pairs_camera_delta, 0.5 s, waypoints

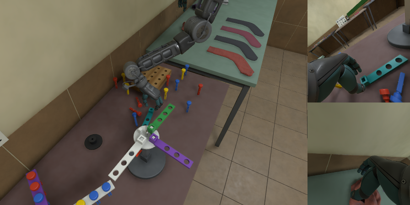R 203 -678 1369, -2 68 74, -29 -71 64, 60, tips 15 9 124, 21 84 125, 4 84 125, -12 85 122. L -11 18 996, -1 67 74, -95 -25 21, 37, tips 15 -21 125, 24 -73 125, 6 -73 125, -10 -40 66. Base. Camera 797, 2 -67 -74

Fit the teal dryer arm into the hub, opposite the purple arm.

R: thumb thumb_x=+1 thumb_y=+0 thumb_z=+0 index index_x=+0 index_y=+0 index_z=+0 middle middle_x=+0 middle_y=+0 middle_z=+0 ring ring_x=+0 ring_y=+0 ring_z=+0 | L: position x=-3 y=+21 z=+20 rotation rx=-0.5 ry=-0.3 rz=+0.4 grip=-1 thumb thumb_x=+0 thumb_y=+0 thumb_z=+0 index index_x=+0 index_y=+0 index_z=+0 middle middle_x=+0 middle_y=+0 middle_z=+0 ring ring_x=+0 ring_y=+0 ring_z=+0 | base forward=+0 left=+0 turn_left=+0.0
